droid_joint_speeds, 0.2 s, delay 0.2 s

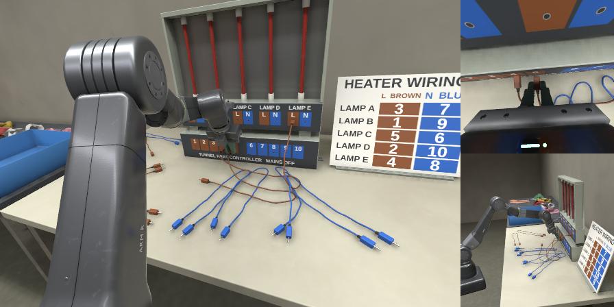R joints 1 50 55 -9 51 21, 787 -110 67, 42 -14 -90, -31 -95 0, 12. Torso joints 322. Base. Camera 45 -176 430, 89 8 -45, 5 -99 -9

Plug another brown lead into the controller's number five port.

[0.00, 0.03, -0.05, 0.01, 0.02, -0.01, 1.00, 0.000, 0.000, 0.000, 0.00]
